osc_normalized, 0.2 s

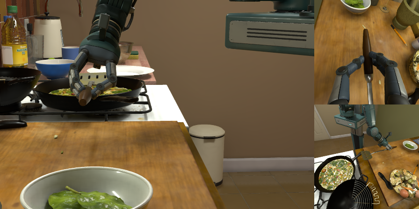R 190 551 1052, -39 63 -67, 68 69 25, 8, tips 0 -10 122, 10 11 123, -10 14 123. Camera -444 1058 1212, 66 -72 -22, -73 -68 1

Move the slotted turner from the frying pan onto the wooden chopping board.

[-0.218, 0.181, -0.065, 0.000, 0.000, 0.000, 1.00, 0.000, 0.000, 0.000, 0.000, 0.000, 0.000, 0.000, 0.000, 0.000]
